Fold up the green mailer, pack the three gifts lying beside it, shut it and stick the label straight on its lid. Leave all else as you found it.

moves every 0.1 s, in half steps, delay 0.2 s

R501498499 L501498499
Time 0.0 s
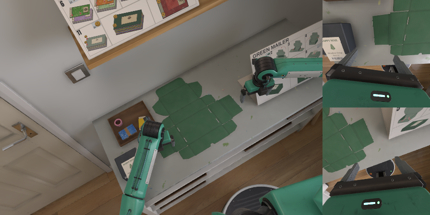C560 R580744396500600500597500525110e672700389 L468760346500600500597500525110e446719256

hold
R500498494497502503500
R497498489496506507500
R491498483493512510500e506500500
R485498478488516513500e507496498
R481496471483518517500e511504500
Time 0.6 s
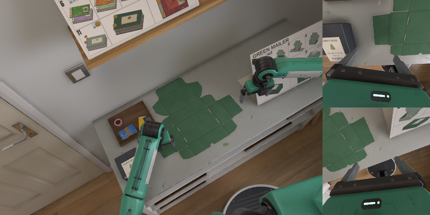C560 R579744395496600498598504522110e673701389 L468760346500600500597500525110e446719256

R475492465478524520500e514506500
R471486458472530523500e517504500
R469480454468534525500e520506500
R464470451461540526500e524504498
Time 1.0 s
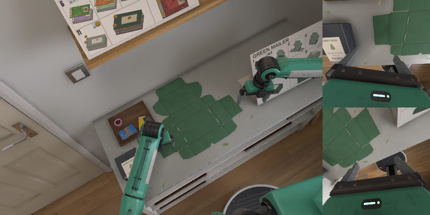C560 R574743388482597486598519504110e676701389 L468760346500600500597500525110e446719256

R462462450455544526500e524506498
R461452451448548525500e527510498
R461438454438552524500e528508497
R462428461431556523500e531510496
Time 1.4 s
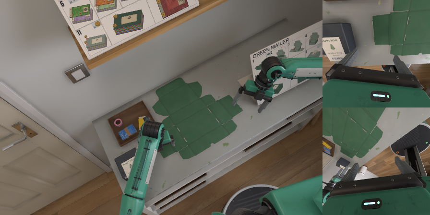C560 R565736378457584467588532466110e682701389 L468760346500600500597500525110e446719256

R465416470425558520500e532508495
R471408484416558519500e534508494
R476402499407558516500e537512494
R482400519398558514500e537516493
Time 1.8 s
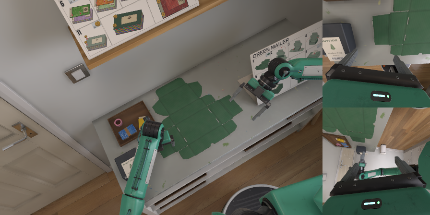C560 R557720370429553454559512420110e689702387 L468760346500600500597500525110e446719256

R492404537391558512500e538516492
R503410558386558513500
R514422575383554513500
R528438590377552513500
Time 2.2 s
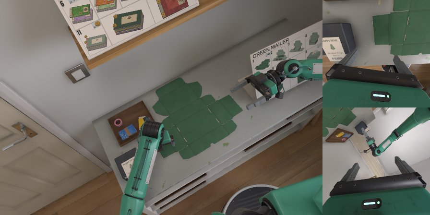C560 R553699376407512466522447418110e697703385 L468760346500600500597500525110e446719256

R536460601374552516500
R542478604379550517500
R542492604386550518500
R542508595393550517500
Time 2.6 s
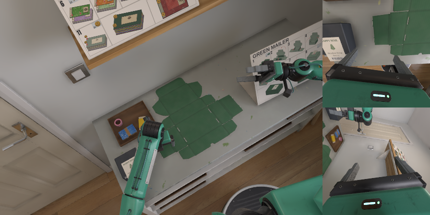C560 R559688397401489507510401490110e706705382 L468760346500600500597500525110e446719256

R547530584396548514500
R552550567400548509500e506496497
R558568550404548505500e501498499
R561580528405548501500
